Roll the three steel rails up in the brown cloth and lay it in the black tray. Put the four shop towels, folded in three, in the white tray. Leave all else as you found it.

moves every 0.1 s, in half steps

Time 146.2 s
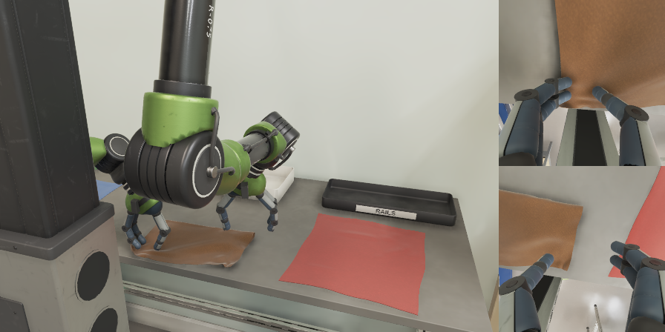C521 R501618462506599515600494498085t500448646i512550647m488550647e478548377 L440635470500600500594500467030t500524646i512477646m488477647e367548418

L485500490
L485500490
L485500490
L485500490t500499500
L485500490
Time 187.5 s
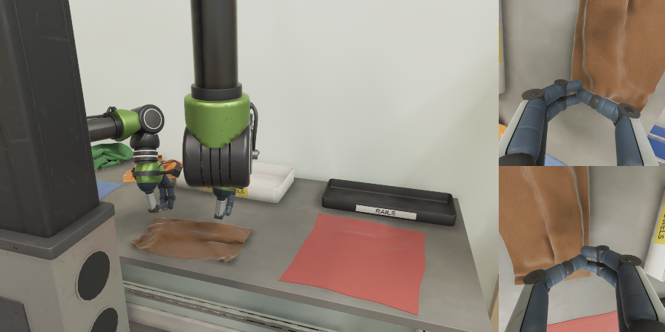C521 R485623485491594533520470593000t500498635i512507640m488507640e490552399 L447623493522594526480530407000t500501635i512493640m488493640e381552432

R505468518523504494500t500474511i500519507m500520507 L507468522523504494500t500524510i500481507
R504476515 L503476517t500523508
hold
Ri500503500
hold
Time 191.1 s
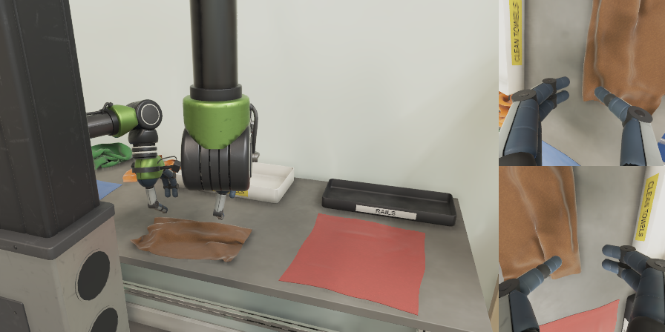C521 R486619488493591541521461590056t500463636i512536637m488536637e490552395 L448620496524591534479539410037t500528645i512474647m488474647e379552431

Rt500504493i500496493m500496493
Rt500502500i500499500m500499500
Rt500509497i500494498m500493498
Rt500503499i500497499m500498499
Rt500508496i500494497m500494497
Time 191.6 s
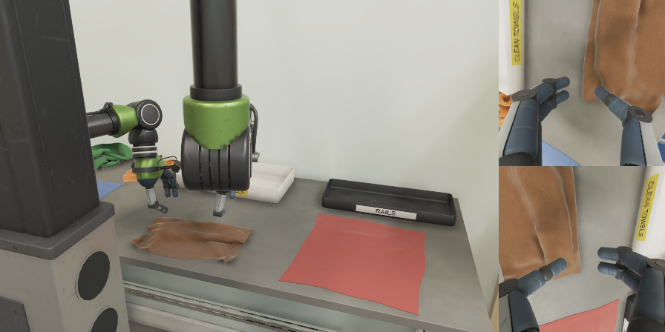C521 R486619488493591541521461590040t500471630i512529630m488529631e490552395 L448620496524591534479539410037t500528645i512474647m488474647e379552431

Rt500496500i500502500m500502500
hold
Rt500495501
Rm500502500
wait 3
Rt500505500i500495500m500495500
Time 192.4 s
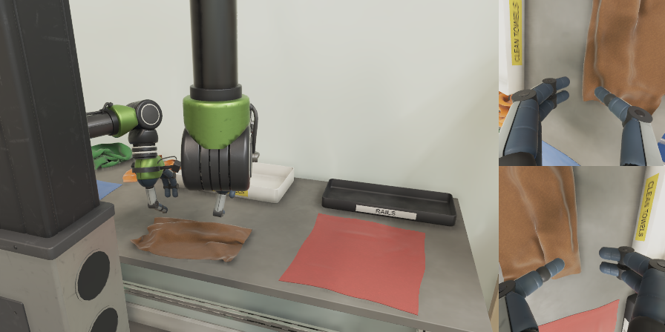C521 R486619488493591541521461590045t500468630i512530630m488531631e490552395 L448620496524591534479539410037t500528645i512474647m488474647e379552431

hold
Rt500505500i500495500m500495500
Rt500503499i500498499m500498499
Rt500509496i500494498m500493498
Rt500504498i500498499m500497499
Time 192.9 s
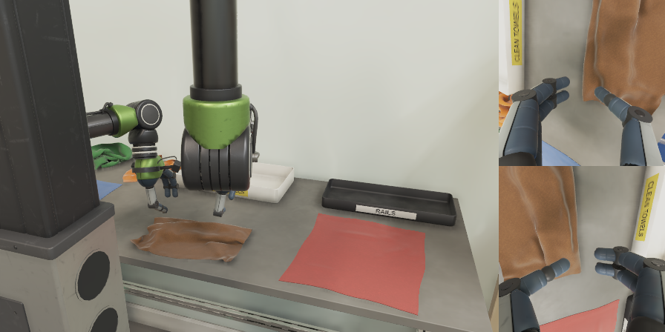C521 R486619488493591541521461590028t500478627i512523629m488523630e490552395 L448620496524591534479539410037t500528645i512474647m488474647e379552431

Rt500507497i500494498m500494498
Rt500496502i500501501m500501501
Rt500496503i500502502
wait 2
Rt500499501m500501501
Rt500492507i500507507m500508507
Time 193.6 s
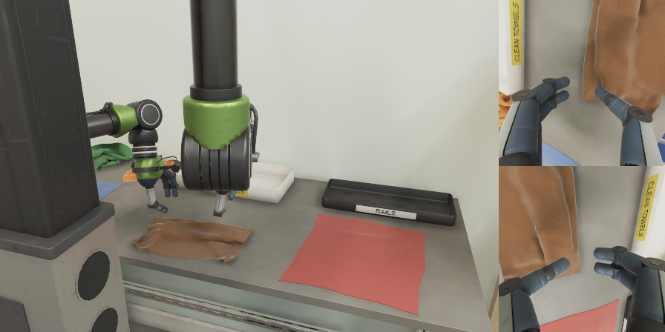C521 R486619488493591541521461590031t500475630i512524631m488523630e490552395 L448620496524591534479539410037t500528645i512474647m488474647e379552431

Rt500476515i500523515m500524515
Rt500460516i500535516m500535516
Rt500460508i500537509m500537509
hold
Rt500488498i500515498m500515498
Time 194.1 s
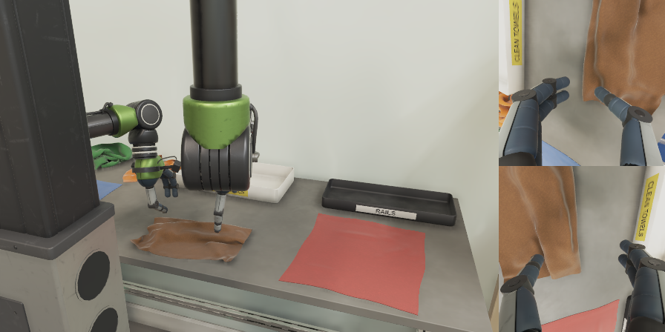C521 R486619488493591541521461590121t500429646i512567648m488567648e490552395 L448620496524591534479539410037t500528645i512474647m488474647e379552431

hold
hold
R509496497499508502500t500501500i500501500m500501500 L502498497499500502500t500501500i500498500m500498500
R521490495499516504500t500502500m500499500 L508498496t500503500i500496500m500497500
R532486496498524506500t500505502i500495502m500495502 L513498495496500502500m500497500
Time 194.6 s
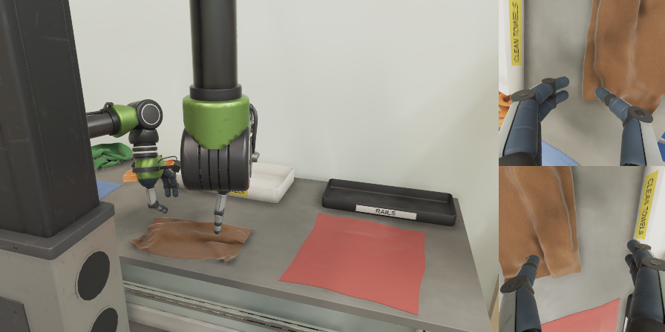C521 R487619488494591541524462589126t500426645i512573647m488573646e490552395 L448619496524591533479538410039t500529645i512472647m488472647e380552431

R538484495499528509500t500503500i500497500m500497500 L517498493t500504500i500496500m500496500
R539482496499530509500t500506502i500495501m500495501 L517500493496500502500
R542482495499532509500t500515504i500490503m500489503 L516500491497500505500t500504500i500496500m500496500
R543480494499534509500t500501500i500501500m500500499 L516500491
R545480495498536510500t500507501i500495501m500494501 L518500491497500505500t500504500i500496500m500496500
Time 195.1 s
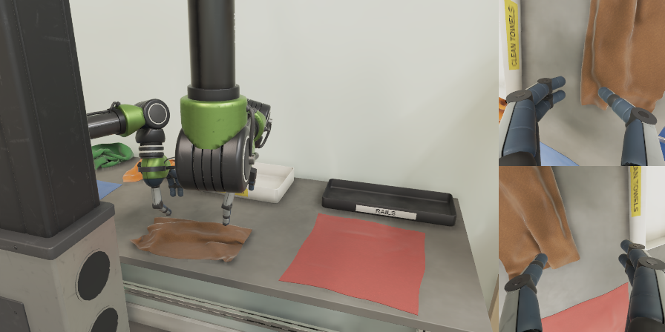C521 R495616487497591541543465583110t500438649i512565649m488564649e489552394 L451620495522592531479536409049t500534645i512467647m488467647e382552433

R547480496498538510500t500494497i500503498m500503498 L520500492496500502500
R547480496498538510500t500498498i500501498m500499499 L520502492495500504500t500504500i500496500m500496500
R548478497498540510500t500498498i500501498 L520502492495500504500t500504500i500496500m500496500
R548478497498542510500t500502499i500498499m500497499 L520502492495500504500t500504500i500496500m500496500
R548476497498544510500t500503499i500497499 L520500492495500504500t500504500i500496500m500496500
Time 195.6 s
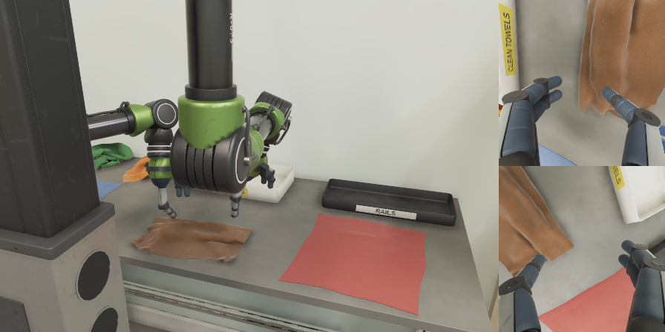C521 R504612487500592539565470569111t500435646i512565647m488563647e488552395 L455620494519594529478533408060t500539645i512462647m488462647e385552437

R547476496499544512500t500503500i500496500m500496500 L518502491495502504500t500504500i500496500m500496500
R546476498498544513500t500503500i500496500 L519502494495502504500t500504500i500496500m500496500
R546476498498544513500t500506501i500495501m500495501 L519502494495500504500t500504500i500496500m500496500
R544476499498546513500t500518502i500487502m500487502 L517504493494500505500t500504500i500495500m500495500
R543476501496546512500t500503500i500496500m500496500 L517504493494500505500
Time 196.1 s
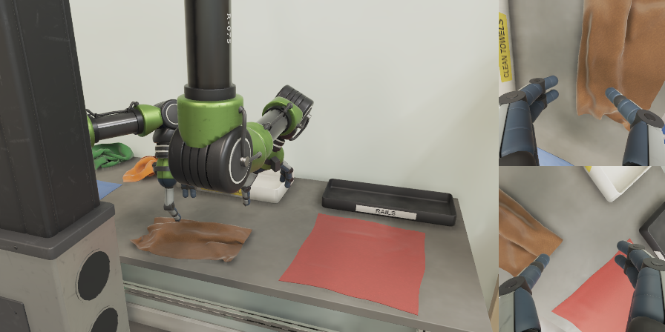C521 R513608487504593537585478547094t500445647i512557648m488555648e488552397 L459621493517595525477529407071t500545645i512456647m488457647e388552440

R542476502498548513500t500500499i500498499m500499499 L516504494t500505500i500495500m500495500
R540476501498548513500t500500499i500500499m500500499 L516504494495500504500
R539476500498548513500t500514499i500490500m500490500 L516504494495500504500t500505500i500495500m500495500
R536476501496548512500t500503499i500496499m500496499 L515504493494500505500
R534476504496548512500t500501500i500498500m500498500 L512506494494500505500t500505500i500495500m500495500
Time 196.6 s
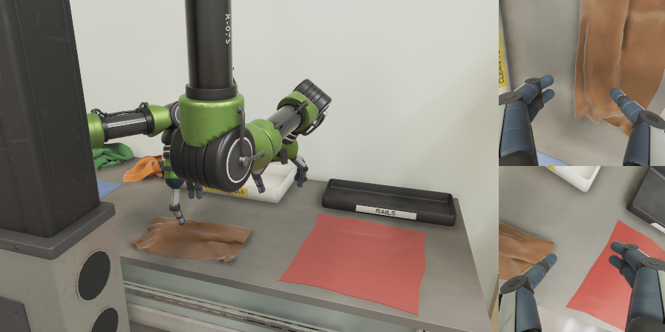C521 R521603487507594534597486518077t500454646i512549647m488547647e488552399 L462622492514597522476525406084t500551645i512450647m488450647e392552443

R531478504498548513500t500497500i500499500m500501500 L512506494494500505500
R528478505496546512500 L512506496495500504500t500505500i500495500m500495500
R525478505496546512500 L511504495495500504500t500503500i500497500
R524476507492542511500 L509506497495500504500
R521476508490540510500 L509506497494500505500
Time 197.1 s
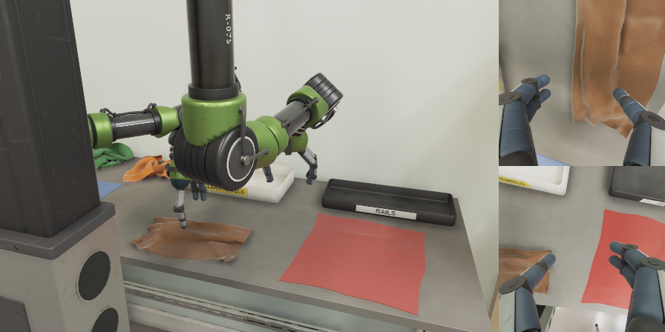C521 R527599488509595528599495488080t500451646i512548647m488548647e489552401 L465623491511598518475520405094t500556645i512445647m488445647e396552445

R521478508488538511500 L508508496494500505500
R520478509488538511500 L508508496494500505500
R520480509486536510500 L507510497494500505500
R519480508487536508500 L507510497495500504500
R516480509487534508500 L505512496493500503500
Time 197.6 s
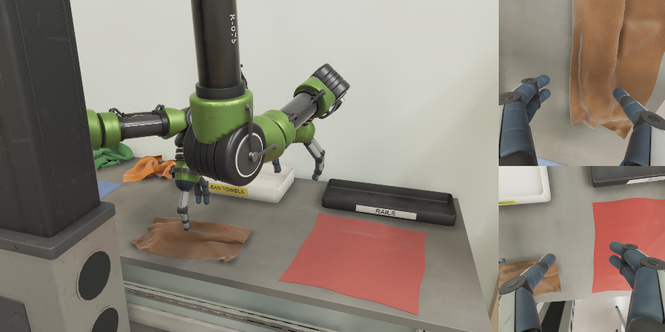C521 R531596490508598519594499466080t500451646i512548647m488548647e493552405 L466625490507599514474516405094t500556645i512445647m488445647e399551448

R514480507489534509500 L505510496493500503500
R514482507489532509500 L504512498495500504500
R513482509489532509500 L504512498495500504500
R511484508490530508500 L504512498495500504500
R509484508490530508500 L504510498495500504500
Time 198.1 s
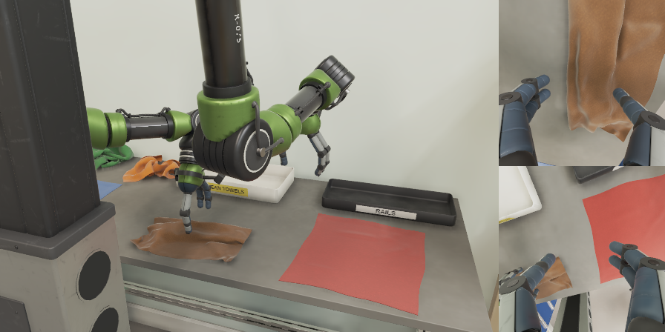C521 R535592492505600509583501444080t500451646i512548647m488548647e496552409 L468628490505599510474511404094t500556645i512445647m488445647e402550450

R507486507490528508500 L503510499495500504500
R507486507490526508500 L501510498495500504500
R504486508491524506500 L501510498
R504486508492522504500 L501508498496500502500
R502490504493516503500
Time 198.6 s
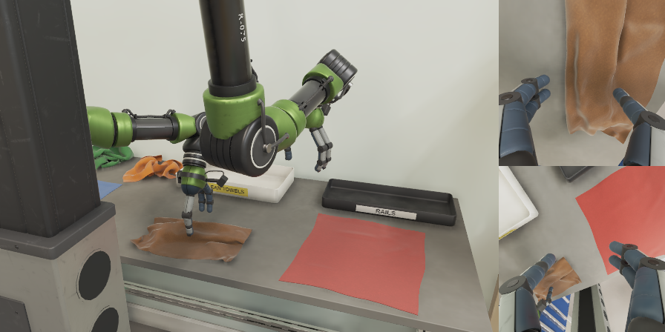C521 R536590493501600502572501431080t500451646i512548647m488548647e498551412 L468630490503600507474508404094t500556645i512445647m488445647e405549452

hold
hold
L497500498
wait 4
R496498499
L497498498
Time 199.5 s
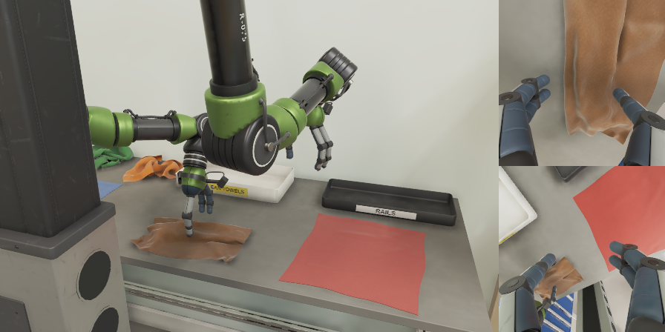C521 R537589493500600500569500428080t500451646i512548647m488548647e498551413 L468630490502600506474507404094t500556645i512445647m488445647e406549453

hold
hold
hold
L498500499
L498504499499498502500
L499508502497498501500t500499500m500501500
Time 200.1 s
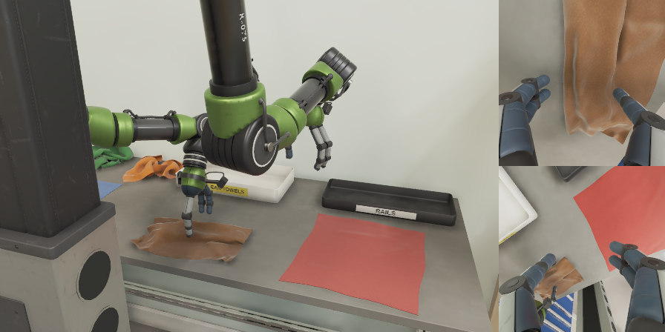C521 R536589494500600500569500428080t500451646i512548647m488548647e498551413 L468630490502600506474506404094t500556645i512445647m488445647e406549453

L499510502496500502500
L499512502494500501500
L499512502494500501500
L499512502494500501500i500501500
L499512502494500501500
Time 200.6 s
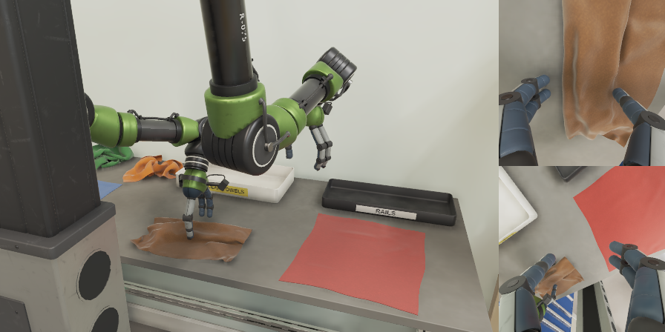C521 R536589494500600500569500428080t500451646i512548647m488548647e498551413 L468633490501600503474503403093t500556645i512445647m488445647e408548455

L499512502494500501500
L499512502
L497510501496500502500
L498506499
hold
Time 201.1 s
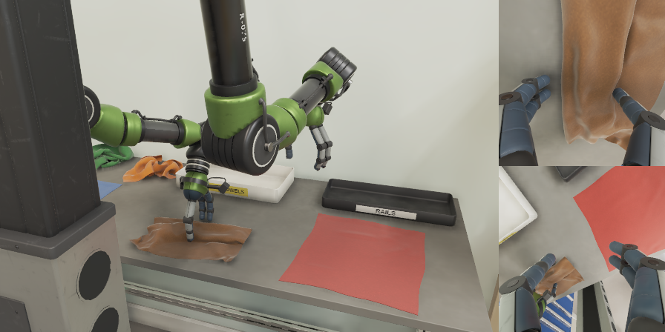C521 R536589494500600500569500428080t500451646i512548647m488548647e498551413 L468635491500600500474500403093t500556645i512446647m488445647e410547457

hold
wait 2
Lt500497500i500501500m500502500
Lt500488501i500508501m500508501
Lt500496500i500503500m500502500
Lt500488500i500510500m500509500
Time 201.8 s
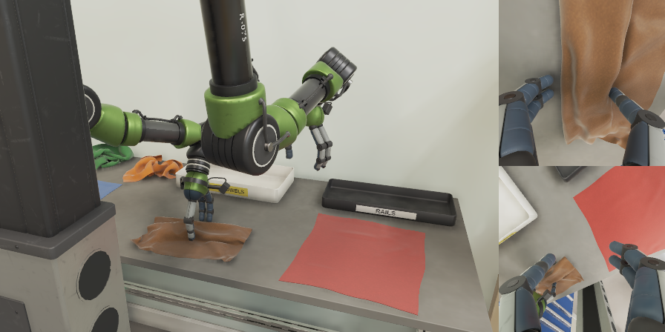C521 R536589494500600500569500428080t500451646i512548647m488548647e498551413 L468635490499600500474500403082t500549646i512450647m488450647e411547457

Lt500502499i500500499m500501499
Lt500503500
Lt500503500i500499500m500499500
hold
Lt500496500i500503500m500503500
Lt500487500i500509500m500510500
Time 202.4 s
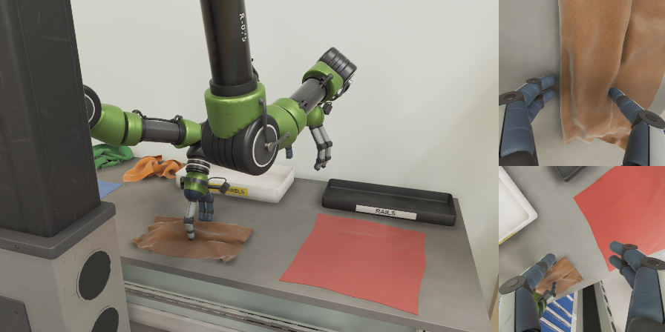C521 R536589494500600500569500428080t500451646i512548647m488548647e498551413 L468635491500600500474500403079t500549646i512452647m488452647e411547457

Lt500496500i500503500m500503500
Lt500502500i500499500
Lt500502500i500499500m500499500
hold
Lt500497500i500502500m500502500
Lt500488498i500509499m500509499
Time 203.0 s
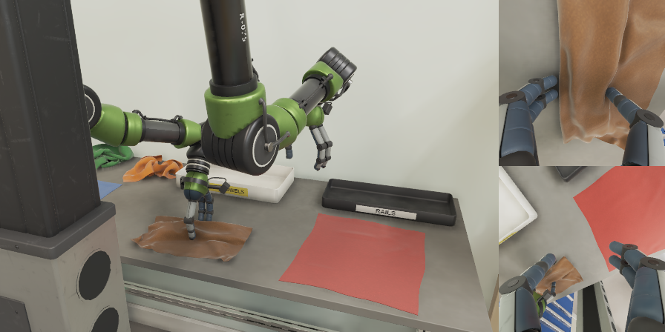C521 R536589494500600500569500428080t500451646i512548647m488548647e498551413 L468635491500600500474500403071t500544646i512456647m488456647e411547457

Lt500496500i500503500m500503500
Lt500501500m500499500
Lt500498500i500502500m500502500
Lt500493500i500505500m500505500
Lt500486498i500511499m500511499
